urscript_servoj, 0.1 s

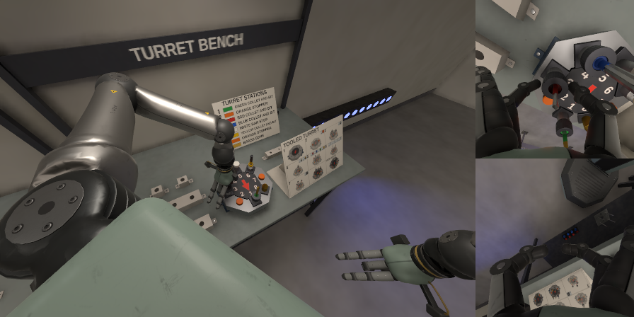R joints 111 60 -123 134 -70 0 40, 372 -263 202, -3 5 -100, -51 86 6, 18, tips 0 -19 129, 23 102 129, 0 18 131, -23 102 129. L joints 93 57 -117 124 -68 -12 -26, 396 275 123, 1 0 -100, 100 0 1, 45, tips 0 32 144, 23 -99 132, 0 -30 146, -23 -100 131. Torso joints 849. Base. Head 32 50. Camera 120 42 751, 54 34 -77, 54 -84 0
servoj([1.9414, 1.0428, -2.1448, 2.3314, -1.2221, 0.0076, 0.6936]) # right
rq_move(218) # right
set_thumb([0.000, -0.019, 0.129]) # right
set_index([0.023, 0.102, 0.129]) # right
set_middle([0.000, 0.018, 0.131]) # right
set_ring([-0.023, 0.102, 0.129]) # right
servoj([1.6276, 0.9939, -2.0472, 2.1597, -1.1878, -0.2161, -0.4493]) # left
rq_move(165) # left
set_thumb([0.000, 0.032, 0.144]) # left
set_index([0.023, -0.099, 0.132]) # left
set_middle([0.000, -0.030, 0.146]) # left
set_ring([-0.023, -0.100, 0.131]) # left
set_torso([0.849])
set_base([0.000, 0.000, 0.0000])
set_head([0.5665, 0.8725])

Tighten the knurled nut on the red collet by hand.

set_middle([0.000, 0.017, 0.131]) # right
set_ring([-0.023, 0.103, 0.129]) # right
servoj([1.6100, 0.9964, -2.0200, 2.1586, -1.2064, -0.2169, -0.0644]) # left
set_index([0.023, -0.103, 0.128]) # left
set_ring([-0.023, -0.102, 0.129]) # left
set_base([0.000, 0.000, 0.0003])
